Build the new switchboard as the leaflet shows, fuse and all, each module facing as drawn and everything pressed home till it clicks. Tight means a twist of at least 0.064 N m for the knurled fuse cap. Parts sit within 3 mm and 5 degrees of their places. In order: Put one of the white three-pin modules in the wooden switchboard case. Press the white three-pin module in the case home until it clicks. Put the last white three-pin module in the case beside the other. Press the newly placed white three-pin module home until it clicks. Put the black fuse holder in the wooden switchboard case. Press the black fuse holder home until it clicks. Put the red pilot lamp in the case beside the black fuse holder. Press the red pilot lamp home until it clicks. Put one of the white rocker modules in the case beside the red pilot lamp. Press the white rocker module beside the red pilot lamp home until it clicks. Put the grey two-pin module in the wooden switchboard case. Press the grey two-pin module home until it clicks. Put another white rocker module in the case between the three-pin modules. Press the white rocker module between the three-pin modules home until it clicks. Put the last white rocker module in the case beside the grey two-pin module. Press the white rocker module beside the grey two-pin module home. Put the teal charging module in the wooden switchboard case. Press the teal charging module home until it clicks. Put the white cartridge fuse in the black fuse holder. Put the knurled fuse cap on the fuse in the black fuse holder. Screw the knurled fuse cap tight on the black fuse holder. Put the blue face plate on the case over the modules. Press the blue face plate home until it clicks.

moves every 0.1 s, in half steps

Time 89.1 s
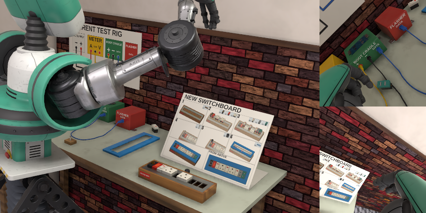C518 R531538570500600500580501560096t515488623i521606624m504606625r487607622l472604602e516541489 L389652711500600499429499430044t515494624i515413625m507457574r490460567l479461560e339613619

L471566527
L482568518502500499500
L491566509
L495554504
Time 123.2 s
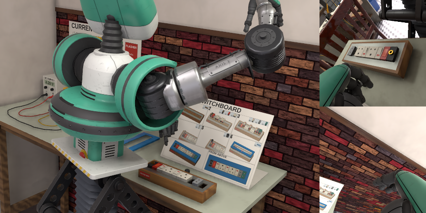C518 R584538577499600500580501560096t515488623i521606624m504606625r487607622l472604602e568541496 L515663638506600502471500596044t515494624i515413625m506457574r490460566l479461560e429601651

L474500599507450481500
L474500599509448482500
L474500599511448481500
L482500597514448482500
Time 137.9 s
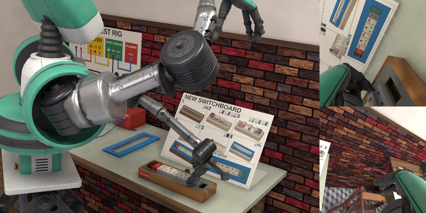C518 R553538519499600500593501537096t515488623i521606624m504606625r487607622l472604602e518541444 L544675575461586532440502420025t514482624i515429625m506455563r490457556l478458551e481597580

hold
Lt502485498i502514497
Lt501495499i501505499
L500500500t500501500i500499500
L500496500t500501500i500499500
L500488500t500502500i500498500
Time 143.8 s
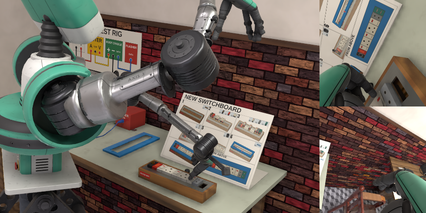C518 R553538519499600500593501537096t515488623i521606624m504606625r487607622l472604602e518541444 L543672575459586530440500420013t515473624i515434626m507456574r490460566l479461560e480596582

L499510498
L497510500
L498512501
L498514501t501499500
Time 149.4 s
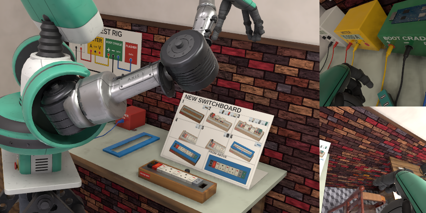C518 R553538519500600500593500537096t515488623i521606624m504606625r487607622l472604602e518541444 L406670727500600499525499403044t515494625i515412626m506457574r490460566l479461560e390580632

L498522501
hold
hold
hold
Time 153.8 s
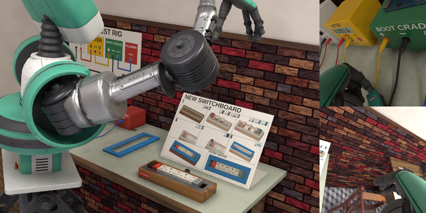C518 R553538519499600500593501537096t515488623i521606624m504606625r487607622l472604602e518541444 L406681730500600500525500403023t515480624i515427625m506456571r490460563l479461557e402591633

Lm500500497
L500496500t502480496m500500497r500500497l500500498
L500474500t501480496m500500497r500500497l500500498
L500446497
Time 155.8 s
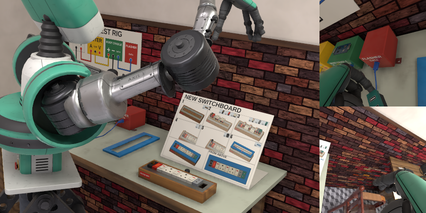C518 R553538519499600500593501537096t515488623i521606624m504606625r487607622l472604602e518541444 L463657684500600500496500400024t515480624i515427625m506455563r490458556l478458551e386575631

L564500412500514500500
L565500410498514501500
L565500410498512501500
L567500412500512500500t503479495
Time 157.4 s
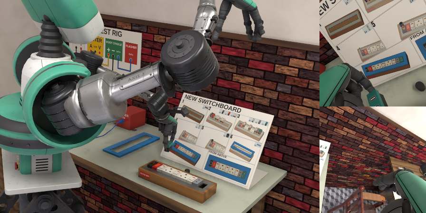C518 R553538519500600500593501537096t515488623i521606624m504606625r487607622l472604602e518541444 L522657608500600500457500410024t516480624i515427625m506455563r490458556l478458551e437588630

L567498412499512498500
L567500412500514500500t501480496
L564500412500514500500
L564500412499514498500
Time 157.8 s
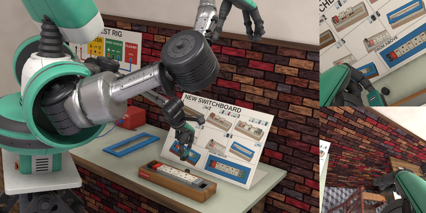C518 R553538519499600500593501537096t515488623i521606624m504606625r487607622l472604602e518541444 L537657590500600500449499414024t516480625i515427625m506455563r490458556l478458551e454590621

L564498412499514498500e569506439
L565500413502512499500e566502433
L557516425502512499500e553508436
L543536442499510498500
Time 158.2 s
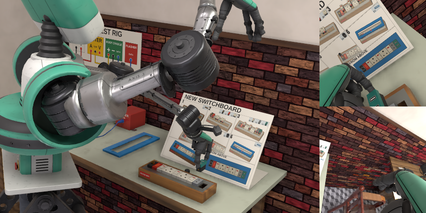C518 R553538519499600500593501537096t515488623i521606624m504606625r487607622l472604602e518541444 L549658574500600500442500419024t516480625i515427625m506455563r490458556l478458551e468592607

L524546466
L508542488
L500526500
hold
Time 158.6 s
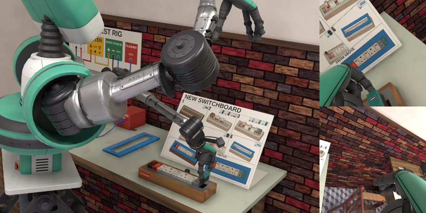C518 R553538519499600500593501537096t515488623i521606624m504606625r487607622l472604602e518541444 L552667570500600499440500420024t516480625i515427625m506455563r490458556l478458551e471596602

hold
hold
hold
L500500500t500479495i502519496
L497502497503502500500
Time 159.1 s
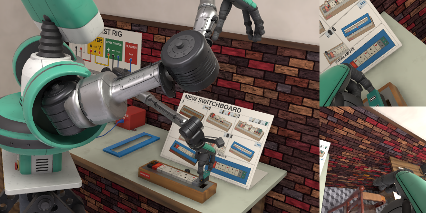C518 R553538519499600500593501537096t515488623i521606624m504606625r487607622l472604602e518541444 L552667570500600500440500420024t515480624i515427625m506455563r490458556l478458551e471596602

L496504495
L496504495
L497504497
L499508498
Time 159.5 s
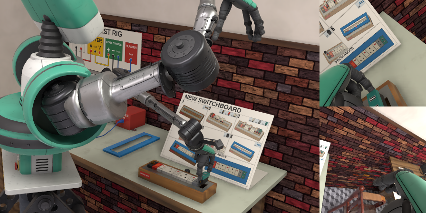C518 R553538519499600500593501537096t515488623i521606624m504606625r487607622l472604602e518541444 L552668569500600501439501421024t515480624i515426625m506455563r490458556l478458551e471597601

L500510500
L500510500
L499510498
L499510498
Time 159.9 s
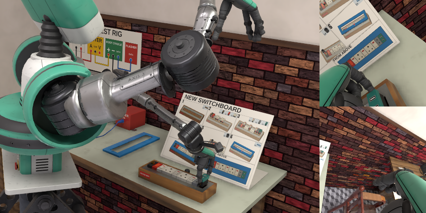C518 R553538519499600500593501537096t515488623i521606624m504606625r487607622l472604602e518541444 L552670569500600501439501421024t515480624i515426625m506455563r490458556l478458551e471598601

L500510500
L498510501502500499500t503480495i502520495
L498510501
L498512501
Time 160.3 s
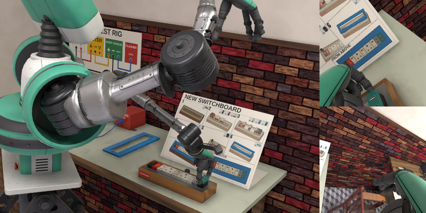C518 R553538519500600500593500537096t515488623i521606624m504606625r487607622l472604602e518541444 L552672569501600501439502421024t516480624i515427625m506455563r490458556l478458551e471599600

L498514501
L498518501
L498522501
L501500502500500500500i502517497
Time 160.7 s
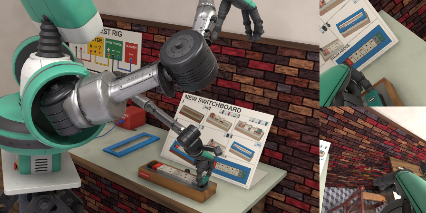C518 R553538519500600500593500537096t515488623i521606624m504606625r487607622l472604602e518541444 L551673568501600502439502421024t516481624i515429625m506455563r490458556l478458551e471600600

L501498502498500501500
hold
hold
L497496500t501480496i503519496
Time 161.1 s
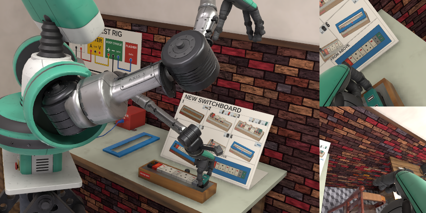C518 R553538519499600500593501537096t515488623i521606624m504606625r487607622l472604602e518541444 L552672569501600501439501421023t516479624i514428625m506455563r490458556l478458551e471600600

hold
hold
L499504498500500503500
L497506500
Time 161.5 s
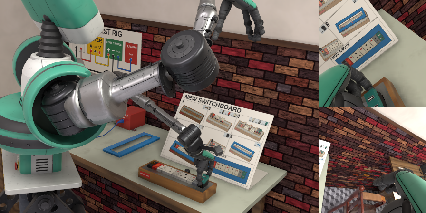C518 R553538519499600500593501537096t515488623i521606624m504606625r487607622l472604602e518541444 L551673569500600501439501421023t516479624i515428626m506455563r490458556l478458551e471600600

L497508500
L500508500
L499508498
L497510500t500480495
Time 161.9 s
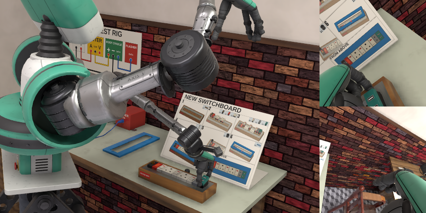C518 R553538519500600500593500537096t515488623i521606624m504606625r487607622l472604602e518541444 L551673569500600501439501421023t516480624i515428625m506455563r490458556l478458551e471600599

hold
L501500502500500500500
hold
L500502500498500501500
hold
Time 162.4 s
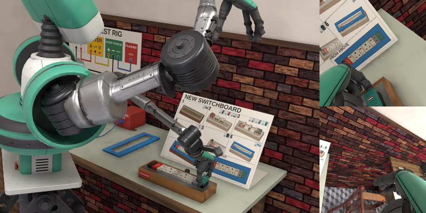C518 R553538519499600500593501537096t515488623i521606624m504606625r487607622l472604602e518541444 L552673569500600501439501421023t515480624i515428626m506455563r490458556l478458551e471600599

L498502501
hold
hold
L498494501
L498484501
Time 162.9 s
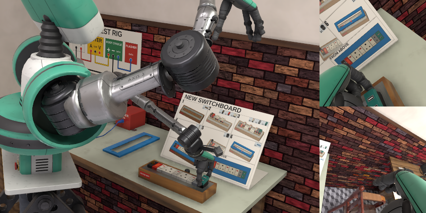C518 R553538519499600500593501537096t515488623i521606624m504606625r487607622l472604602e518541444 L551673569500600501439501421023t515479624i515428626m506455563r490458556l478458551e471600600

L500474500
L499472498
L499480498
hold
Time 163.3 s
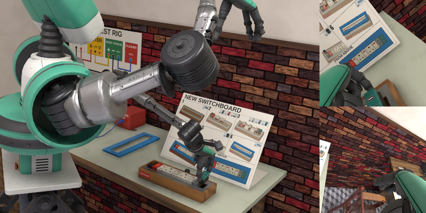C518 R553538519499600500593501537096t515488623i521606624m504606625r487607622l472604602e518541444 L551668569500600501439501421023t515479624i515428626m506455563r490458556l478458551e471598601

hold
hold
L500500500501502502500
L502502499501508504500
L503506497500512506500
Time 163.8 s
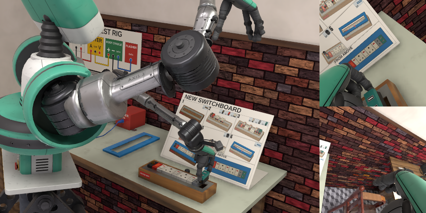C518 R553538519499600500593501537096t515488623i521606624m504606625r487607622l472604602e518541444 L551668569499600501437500422023t515479624i515428626m506455563r490458556l478458551e471598601

L502508499
L500510500
L500510500
L500508500
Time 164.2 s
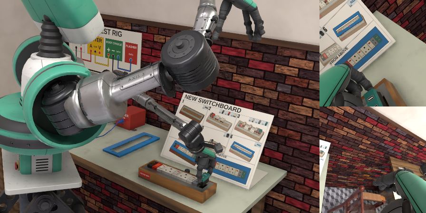C518 R553538519499600500593501537096t515488623i521606624m504606625r487607622l472604602e518541444 L552670569497600501435499424023t515479624i515428626m506455563r490458556l478458551e471599601

L499508498
L499510498
L500510500
L500510500
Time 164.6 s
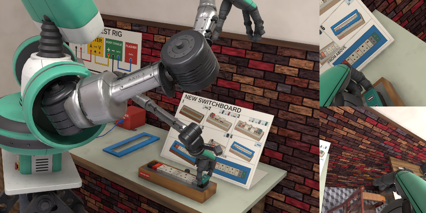C518 R553538519499600500593501537096t515488623i521606624m504606625r487607622l472604602e518541444 L552672568497600501435499424023t515479624i515428626m506455563r490458556l478458551e471600600

L498512501
L498512501
L498512501
L498516501
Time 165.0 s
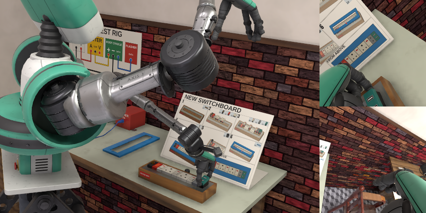C518 R553538519500600500593500537096t515488623i521606624m504606625r487607622l472604602e518541444 L552673568498600501435499424023t516479624i515428625m506455563r490458556l478458551e471601600

L500520503
L501500502500500500500
hold
hold
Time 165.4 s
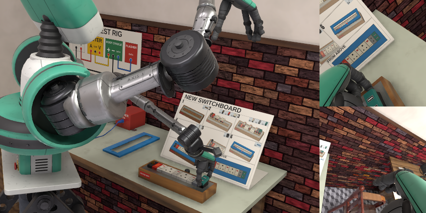C518 R553538519499600500593501537096t515488623i521606624m504606625r487607622l472604602e518541444 L552673568498600502435500424023t516480624i515428625m506455563r490458556l478458551e470601600

L500502500
hold
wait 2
L500506500498500501500
L500508500
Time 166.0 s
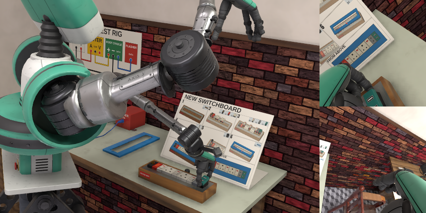C518 R553538519500600500593500537096t515488623i521606624m504606625r487607622l472604602e518541444 L552674568498600501435500424023t516480624i515428625m506455563r490458556l478458551e470601600

L500512500
L498514501
L501500502500500500500
L501500502498500501500
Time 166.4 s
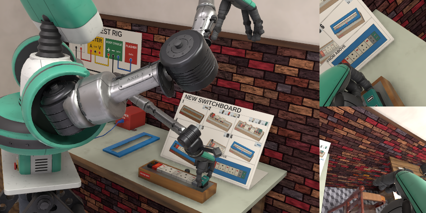C518 R553538519500600500593500537096t515488623i521606624m504606625r487607622l472604602e518541444 L552674568499600501435500424023t516480624i515428625m506455563r490458556l478458551e470601600

hold
hold
hold
hold
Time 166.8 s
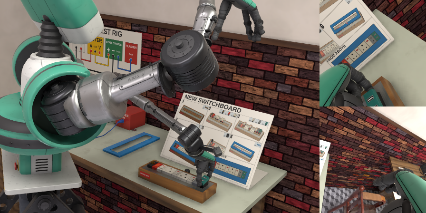C518 R553538519500600500593500537096t515488623i521606624m504606625r487607622l472604602e518541444 L552673568498600501435499424023t516480624i515428626m506455563r490458556l478458551e470601600

hold
L500504500
hold
L500504500500500503500
L501502502t499480495
hold
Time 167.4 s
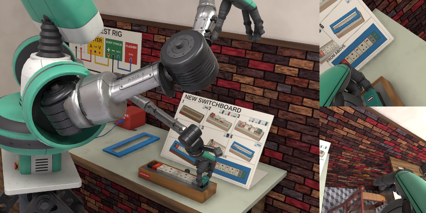C518 R553538519500600500593500537096t515488623i521606624m504606625r487607622l472604602e518541444 L552673568497600501435499424023t516480624i515428626m506455563r490458556l478458551e471601599

hold
L502500499
L499500498
hold
L498498501
hold
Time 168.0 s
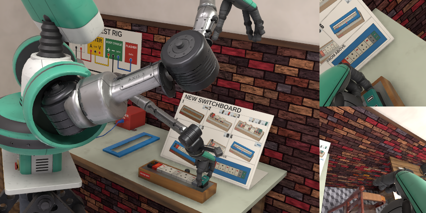C518 R553538519499600500593501537096t515488623i521606624m504606625r487607622l472604602e518541444 L552673568497600501436499424023t515480624i515428626m506455563r490458556l478458551e470601600

L498502501
L498504501
L498506501
hold
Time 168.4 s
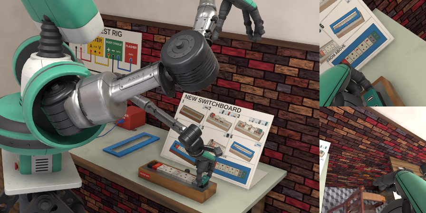C518 R553538519499600500593501537096t515488623i521606624m504606625r487607622l472604602e518541444 L552673568497600501435499424023t515480624i515428626m506455563r490458556l478458551e470601600

L496506501
L497506503
L500504506
hold
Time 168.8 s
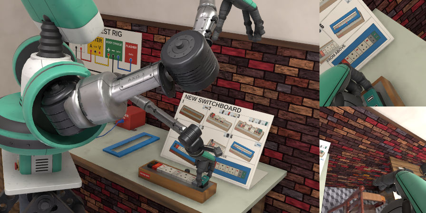C518 R553538519499600500593501537096t515488623i521606624m504606625r487607622l472604602e518541444 L552673569497600501435499424023t516480624i515428626m506455563r490458556l478458551e470601600

L498502504
L501500504
L504502505
L504500502
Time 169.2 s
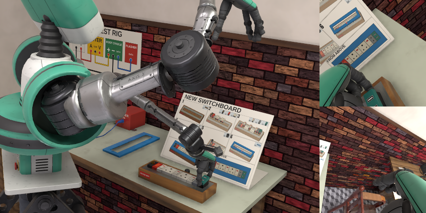C518 R553538519499600500593501537096t515488623i521606624m504606625r487607622l472604602e518541444 L552673569497600501435499424023t515480624i515428626m506455563r490458556l478458551e470601600

hold
L503502500
hold
L503504500
L500506500
hold
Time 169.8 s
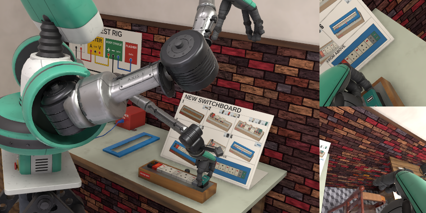C518 R553538519500600500593500537096t515488623i521606624m504606625r487607622l472604602e518541444 L552673569497600501436499424023t515480624i515428626m506455563r490458556l478458551e471601599

L500508500
hold
L498508501
L500506500
L500504497
L499504496
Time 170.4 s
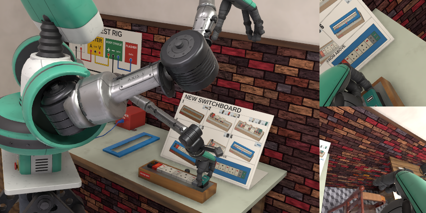C518 R553538519500600500593501537096t515488623i521606624m504606625r487607622l472604602e518541444 L552673569497600501436499423023t515480624i515428626m506455563r490458556l478458551e471601599

L499504496
L498500494
L496502493
L498502494
